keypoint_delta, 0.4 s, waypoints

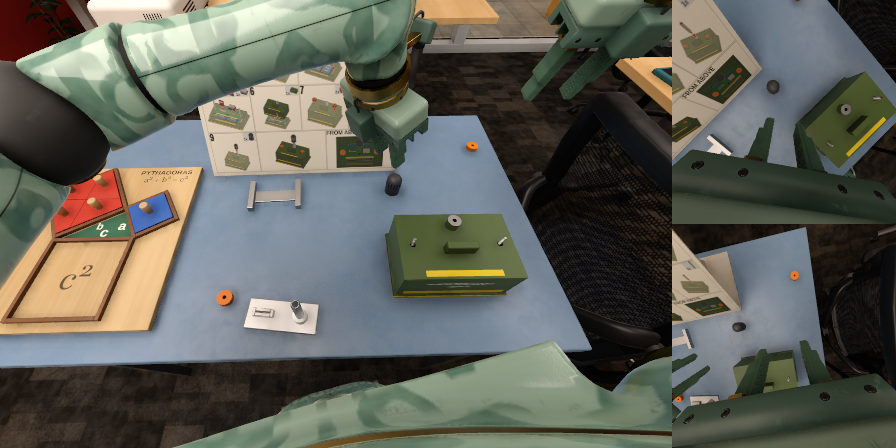R 287 204 346, -1 97 22, 100 0 6, 44. L 83 293 322, 26 95 18, 57 0 -82, 29. Base. Camera 469, 0 84 54, 100 0 0

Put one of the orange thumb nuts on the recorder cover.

R526616618503505471503505466 L500500500500501500500501500 B500500500
